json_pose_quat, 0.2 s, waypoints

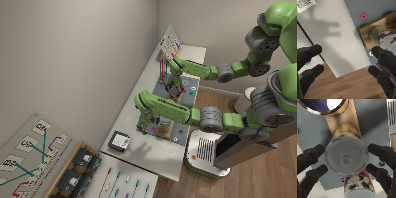R 462 -68 236, 0 0 -100, -96 27 0, 65, tips 19 -41 146, 18 41 146, -18 40 146, -18 -40 146. L 529 268 292, 0 0 -100, -46 -89 0, 76, tips 18 46 146, 18 -46 147, -18 -46 146, -18 46 147. Base. Camera 359 565 1022, 27 -52 -81, -93 -35 -8
{"right": {"position": [0.462, -0.068, 0.236], "rotation": [0.001, -0.605, 0.796, 0.001], "gripper": 0.065, "thumb": [0.019, -0.041, 0.146], "index": [0.018, 0.041, 0.146], "middle": [-0.018, 0.040, 0.146], "ring": [-0.018, -0.040, 0.146]}, "left": {"position": [0.529, 0.268, 0.292], "rotation": [0.002, -0.972, 0.235, 0.000], "gripper": 0.076, "thumb": [0.018, 0.046, 0.146], "index": [0.018, -0.046, 0.147], "middle": [-0.018, -0.046, 0.146], "ring": [-0.018, 0.046, 0.147]}, "base": [0.000, 0.000, 0.000]}

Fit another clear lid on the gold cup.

{"right": {"position": [0.461, -0.068, 0.235], "gripper": 0.092, "thumb": [0.018, -0.055, 0.146], "index": [0.018, 0.055, 0.146], "middle": [-0.018, 0.054, 0.146], "ring": [-0.018, -0.055, 0.146]}, "left": {"gripper": 0.077, "thumb": [0.018, 0.047, 0.146], "ring": [-0.018, 0.047, 0.146]}}
